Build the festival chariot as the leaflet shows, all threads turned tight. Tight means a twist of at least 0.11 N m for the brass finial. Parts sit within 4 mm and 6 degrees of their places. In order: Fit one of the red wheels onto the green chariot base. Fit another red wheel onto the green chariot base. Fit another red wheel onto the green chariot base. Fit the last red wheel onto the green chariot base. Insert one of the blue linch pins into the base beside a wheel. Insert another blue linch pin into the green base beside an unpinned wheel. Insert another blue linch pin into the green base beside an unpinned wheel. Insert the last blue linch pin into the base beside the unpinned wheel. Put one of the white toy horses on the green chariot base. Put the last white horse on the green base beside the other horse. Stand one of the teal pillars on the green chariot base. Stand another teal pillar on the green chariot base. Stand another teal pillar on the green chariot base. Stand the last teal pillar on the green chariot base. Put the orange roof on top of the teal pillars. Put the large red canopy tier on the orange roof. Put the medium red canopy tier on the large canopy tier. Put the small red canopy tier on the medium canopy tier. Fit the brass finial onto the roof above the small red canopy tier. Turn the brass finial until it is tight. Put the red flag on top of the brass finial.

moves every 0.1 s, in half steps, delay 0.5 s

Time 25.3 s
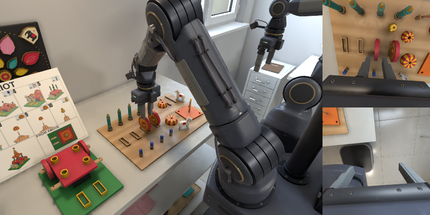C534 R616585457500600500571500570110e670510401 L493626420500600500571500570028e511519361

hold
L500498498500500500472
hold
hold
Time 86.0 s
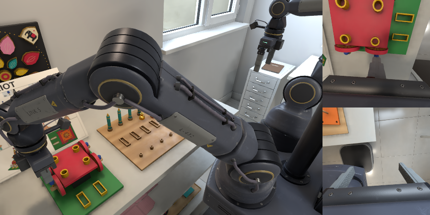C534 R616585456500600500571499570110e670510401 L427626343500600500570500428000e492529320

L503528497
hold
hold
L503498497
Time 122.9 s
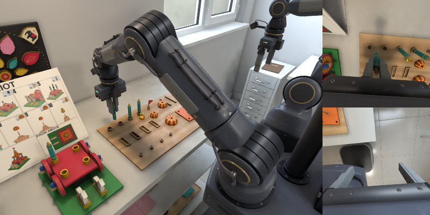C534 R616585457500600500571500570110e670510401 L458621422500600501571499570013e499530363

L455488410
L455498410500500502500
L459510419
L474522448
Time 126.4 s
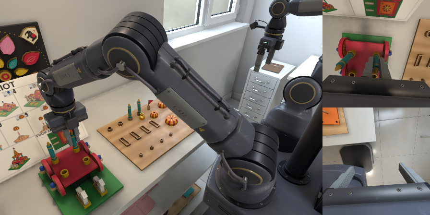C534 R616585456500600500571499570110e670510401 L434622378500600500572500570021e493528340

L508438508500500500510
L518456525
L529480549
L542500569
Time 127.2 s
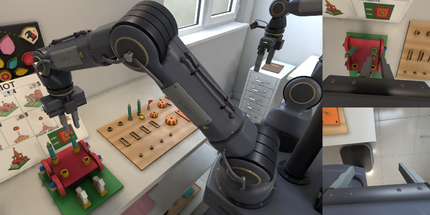C534 R616585456500600500571499570110e670510401 L436608380500600500571500570027e498523339

L554522582
L553520586
L551518585
L553518584
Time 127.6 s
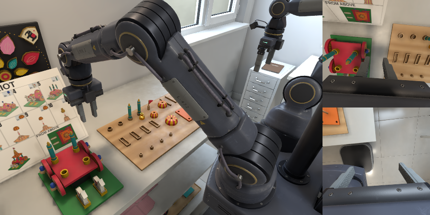C534 R616585456500600500571499570110e670510401 L446610396500600500571500570032e499523346

L554518582
L548516578
L542514569
L533510550
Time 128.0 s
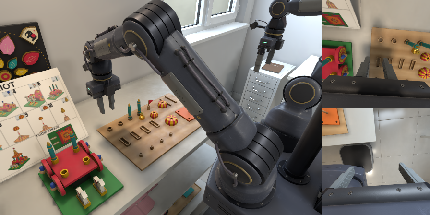C534 R616585456500600500571499570110e670510401 L457615415500600500571500570032e500525357

L518504525
hold
hold
hold
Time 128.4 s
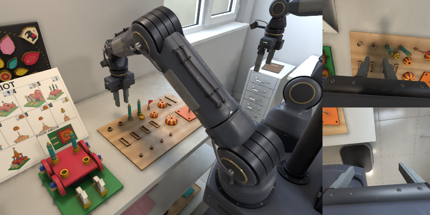C534 R616585457500600500571499570110e670510401 L468619433500600500571500570032e503530369

hold
hold
hold
L499500496
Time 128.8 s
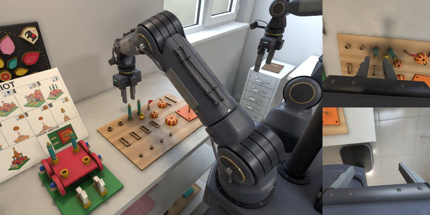C534 R616585457500600500571499570110e670510401 L473620441500600500571500570032e505532375

hold
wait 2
L500510500
L502522500
L500536498
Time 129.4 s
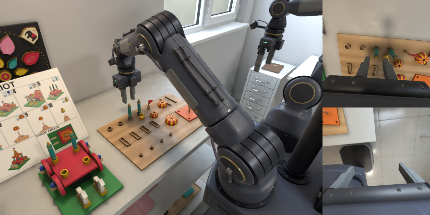C534 R616585457500600500571500570110e670510401 L473620440500600500571500570032e504532374

L500542498
L500546498500500500500
L502544499
L500532498
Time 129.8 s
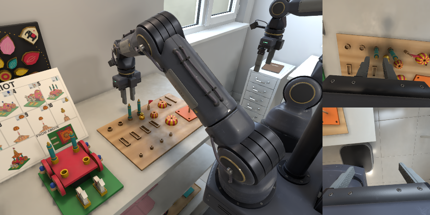C534 R616585457500600500571500570110e670510401 L473622440500600500571500570032e504533375

L500522498
hold
hold
L500498498500500500468
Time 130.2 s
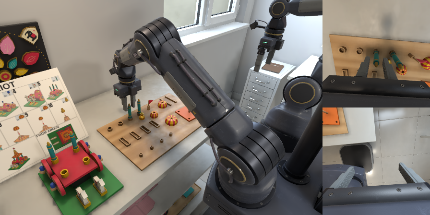C534 R616585457500600500571500570110e670510401 L473632440500600500571500570032e503536377

hold
hold
hold
hold
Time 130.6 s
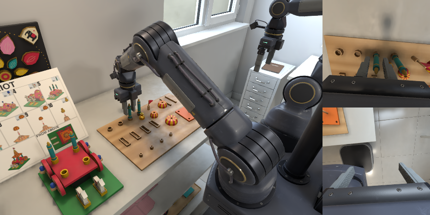C534 R616585457500600500571500570110e670510401 L473636440500600500571500570032e502539378

hold
hold
hold
hold
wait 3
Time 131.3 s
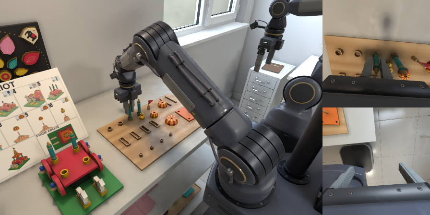C534 R616585457500600500571500570110e670510401 L473636440500600500571500570013e502539378

L500480498
L498460493
L490446473
L480442449
L471442429
L465446419
L463452410
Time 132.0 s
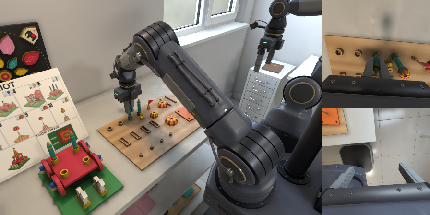C534 R616585457500600500571500570110e670510401 L473635440500600500571500570013e502538378

L461462408
L460470405
L460474405
L461480403
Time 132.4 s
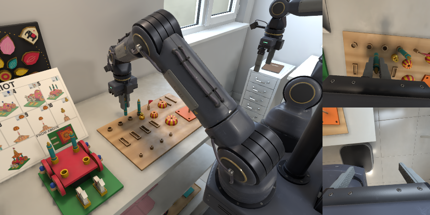C534 R616585457500600500571500570110e670510401 L469623431500600500572500570013e502530369

L461484403
L458488405
L459490403
L461492403
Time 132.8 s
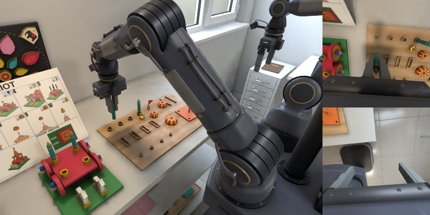C534 R616585456500600500571500570110e670510401 L460614412500600500572500570013e502523354

L460494405
L460496405
L459498403
L461506403
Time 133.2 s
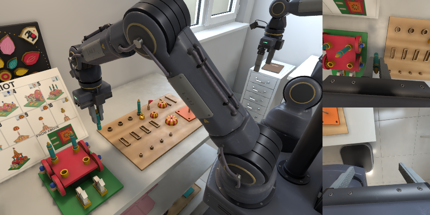C534 R616585456500600500571500570110e670510401 L451611391500600500572500570013e503519342

L464514413
L478524447
L493530478
L500522494
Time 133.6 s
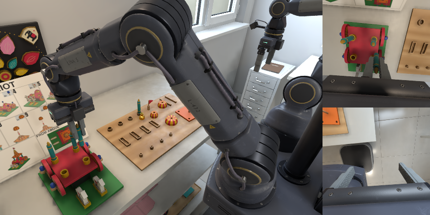C534 R616585456500600500571499570110e670510401 L442610370500600500572500570013e502518333

hold
hold
hold
hold
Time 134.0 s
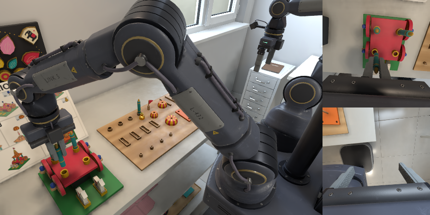C534 R616585456500600500571499570110e670510401 L434613353500600500571500570013e500520328

hold
L504498501
hold
hold
L502498500
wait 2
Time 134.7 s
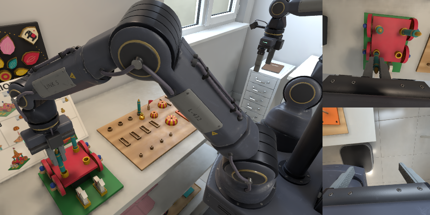C534 R616585456500600500571499570110e670510401 L434616352500600500572500570013e499521328

L502504499e496506493
L500508498
L500510498
L502510500
L502512499
L502514499
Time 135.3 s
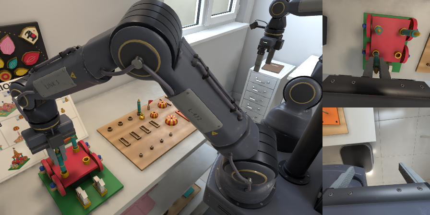C534 R616585456500600500571499570110e670510401 L434616352500600500571500570013e499521328

L502516500
L502514500
hold
hold
